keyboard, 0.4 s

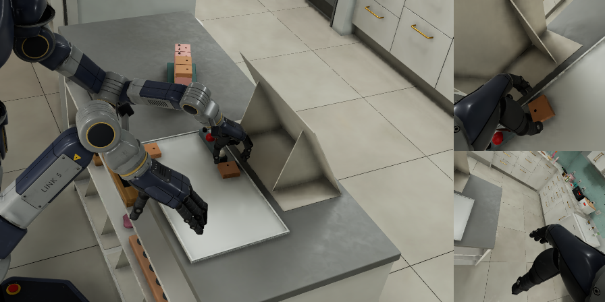R -35 790 778, 0 100 0, 100 0 0, 96, tips 15 -12 123, 21 106 124, 4 106 125, -13 107 122, -28 104 102. L 113 1092 1327, 0 100 0, -95 0 -32, 65, tips 15 -7 124, 24 -86 125, 6 -86 125, -10 -40 66, -21 -40 59. Base. Camera 1151, 6 63 78, 100 -9 0

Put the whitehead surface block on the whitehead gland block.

L> a1 f32 x26 thumb 1 -17 -2 index 0 10 -1 middle 0 10 -1 ring 0 0 -2 little 0 0 -2
